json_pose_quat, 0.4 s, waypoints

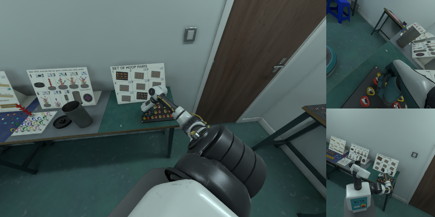R 465 -371 30, 0 0 -100, 51 86 0, 0, tips 18 38 106, 19 51 107, 7 44 65, -10 42 58, -21 41 53. Base. Head -48 47. Camera 47 -65 664, 45 -51 -74, -75 -66 0
{"arm": {"position": [0.465, -0.371, 0.030], "rotation": [0.001, -0.267, -0.964, 0.000], "gripper": 0.000, "thumb": [0.018, 0.038, 0.106], "index": [0.019, 0.051, 0.107], "middle": [0.007, 0.044, 0.065], "ring": [-0.010, 0.042, 0.058], "little": [-0.021, 0.041, 0.053]}, "base": [0.000, 0.000, 0.000], "head": [-0.846, 0.819]}

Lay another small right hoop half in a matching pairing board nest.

{"arm": {"position": [0.470, -0.373, 0.013], "rotation": [0.000, -0.268, -0.963, 0.001], "thumb": [0.018, 0.040, 0.104], "index": [0.020, 0.048, 0.106], "middle": [0.007, 0.045, 0.065]}}
